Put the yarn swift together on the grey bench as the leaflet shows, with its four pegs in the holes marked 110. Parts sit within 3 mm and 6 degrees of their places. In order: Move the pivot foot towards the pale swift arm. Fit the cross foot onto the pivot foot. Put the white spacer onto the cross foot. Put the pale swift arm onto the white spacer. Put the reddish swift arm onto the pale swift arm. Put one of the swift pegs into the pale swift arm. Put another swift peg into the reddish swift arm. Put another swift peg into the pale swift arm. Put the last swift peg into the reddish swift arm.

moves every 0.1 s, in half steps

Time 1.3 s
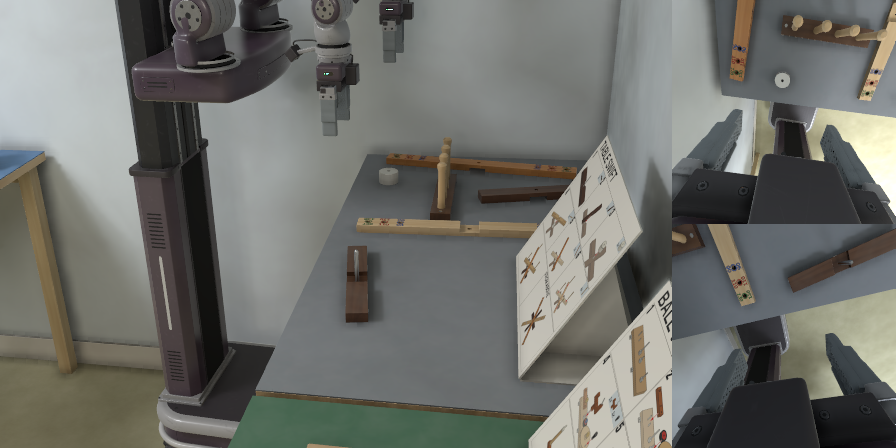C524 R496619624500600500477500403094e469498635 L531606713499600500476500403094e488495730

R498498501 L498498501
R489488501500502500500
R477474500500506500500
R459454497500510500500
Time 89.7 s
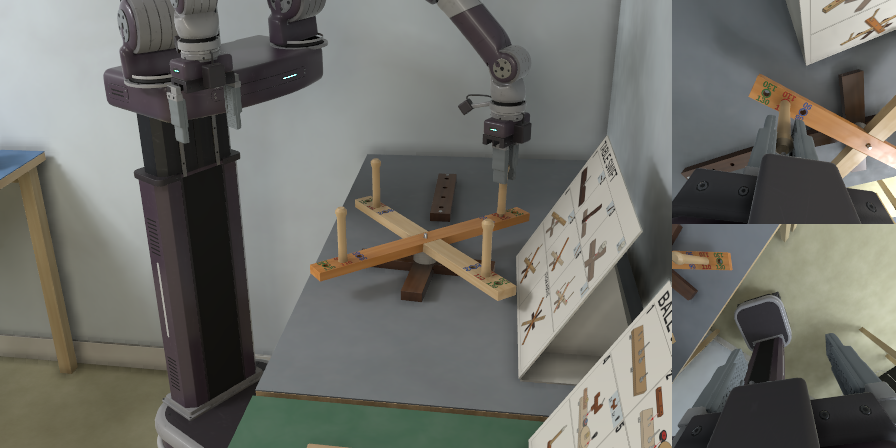C524 R443604573500600500425500434094e422488606 L579650619500600500432500427020e535547650

L498510501
hold
hold
hold
L499498502500500500524
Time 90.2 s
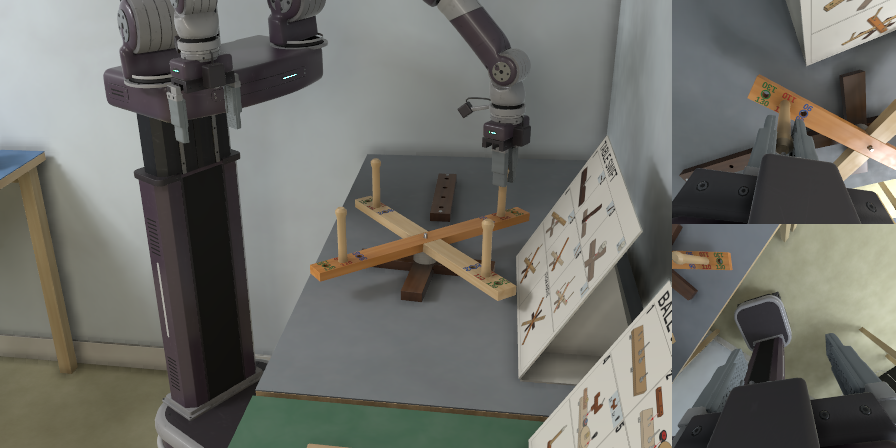C524 R443604573500600500425500434094e422488606 L579651619500600500431500427020e536548650

hold
hold
hold
L498478501
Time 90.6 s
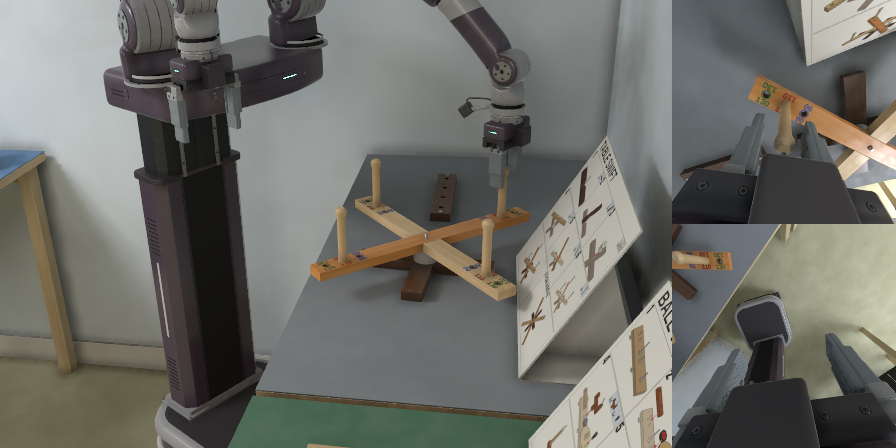C524 R443604573500600500425500434094e422488606 L579650619500600501431500427044e536549650

L498442501
L482414512e476434518
L458404530
L432406549
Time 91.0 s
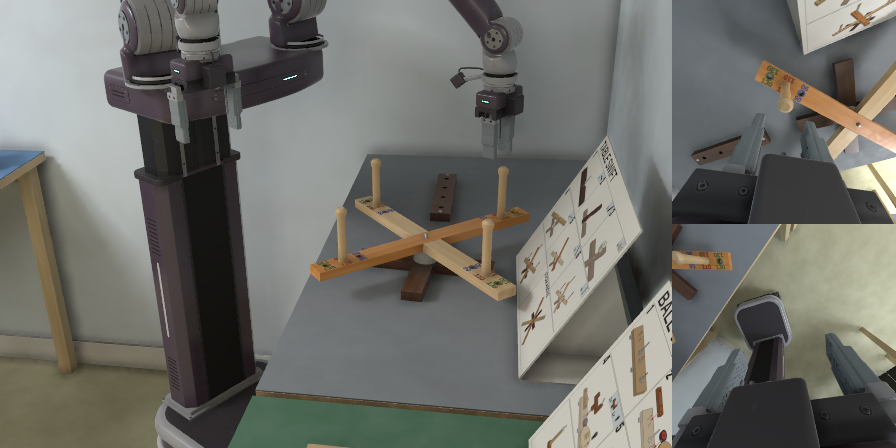C524 R443604573500600500425500434094e422489606 L574633622501600500431500427044e531535654

L412410562
L411424564
L427442552
L453464534
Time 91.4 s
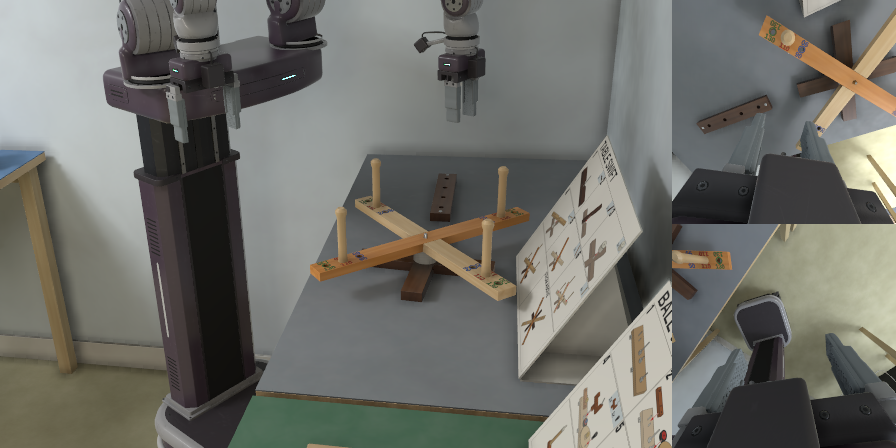C524 R442604573500600500425500434094e422489606 L558619634501600500431501427044e517516663

L479484517
hold
hold
hold
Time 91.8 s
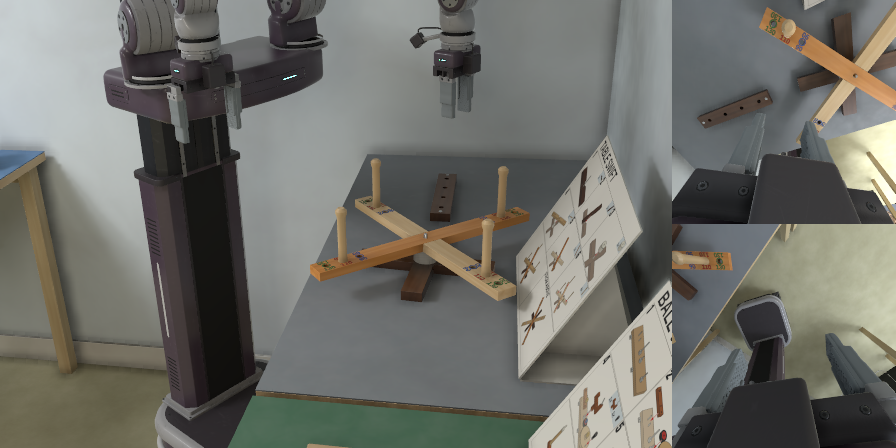C524 R443604573500600500425500434094e422489606 L557618635500600500431500427044e515513665

hold
hold
L498498501
hold
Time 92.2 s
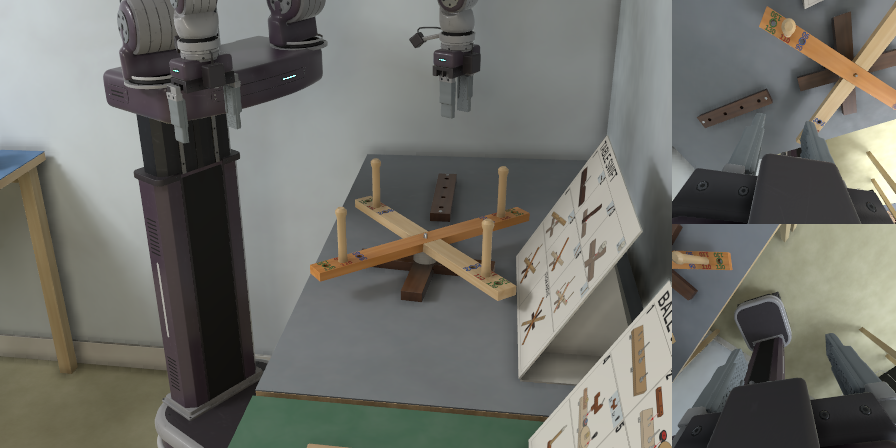C524 R442604573500600500425500434094e422489606 L557618635500600500432500427044e515513665

hold
hold
hold
hold
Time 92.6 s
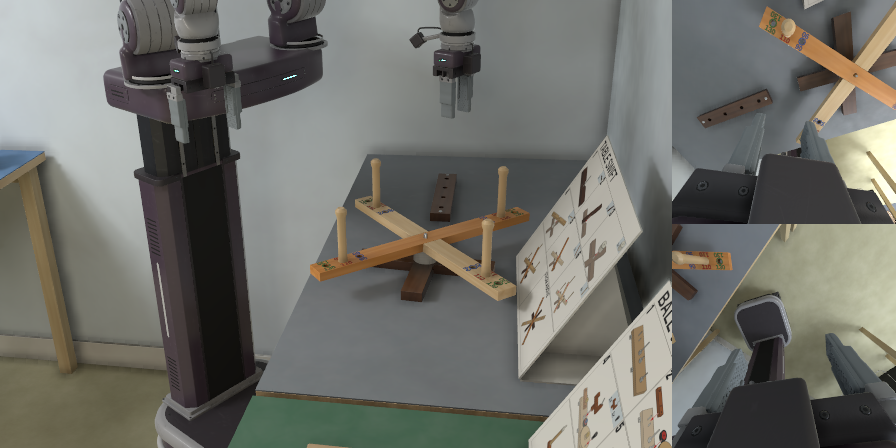C524 R443604573500600500425500434094e422489606 L557618635500600501431500427044e515513665

hold
hold
hold
hold
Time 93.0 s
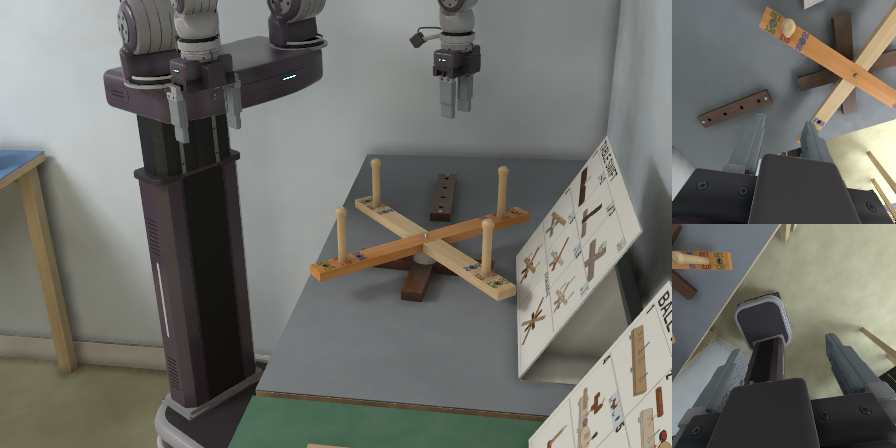C524 R443604573500600500425500434094e422489606 L557618635500600501431500427044e515513665

done
